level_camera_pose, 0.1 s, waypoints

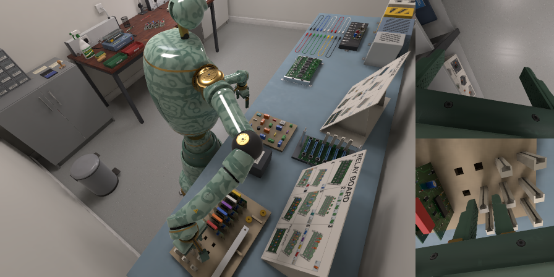R -161 794 182, 0 100 1, -64 1 -77, 22. L 96 991 1121, 0 100 0, -43 0 90, 110. Base. Camera 1697, -12 77 63, 99 15 0
R460698296500600501436501423022 L524748530500600500457500590110 B500500500

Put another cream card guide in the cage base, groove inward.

R460698296500600500435500424008 B500500499
